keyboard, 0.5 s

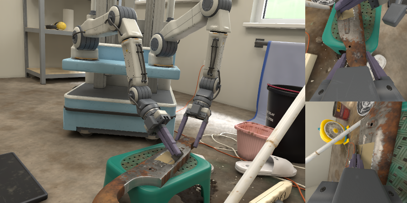R 98 323 689, 52 54 -66, -50 82 27, 2. L 155 349 850, -33 82 -47, -83 -2 56, 63. Camera 512, 2 24 97, 100 -9 0

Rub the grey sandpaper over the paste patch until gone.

R> a23 s31 z2 L> x4
